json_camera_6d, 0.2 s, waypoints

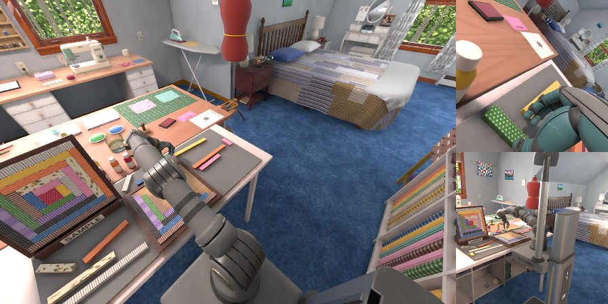R -306 19 867, 0 72 69, 56 -57 60, 28, tips 13 19 104, 20 59 105, 5 60 105. Base. Camera 670, 0 -72 -70
{"arm": {"position": [-0.306, 0.019, 0.867], "rotation": [-0.827, -0.390, 0.405, 0.563, -0.574, 0.595], "gripper": 0.028, "thumb": [0.013, 0.019, 0.104], "index": [0.020, 0.059, 0.105], "middle": [0.005, 0.060, 0.105]}, "base": [0.000, 0.000, 0.000]}

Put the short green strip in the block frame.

{"arm": {"position": [-0.307, 0.019, 0.867], "rotation": [-0.827, -0.392, 0.403, 0.562, -0.576, 0.594], "gripper": 0.028, "thumb": [0.013, 0.019, 0.104], "index": [0.020, 0.060, 0.105], "middle": [0.005, 0.060, 0.105]}, "base": [0.000, 0.000, 0.000]}
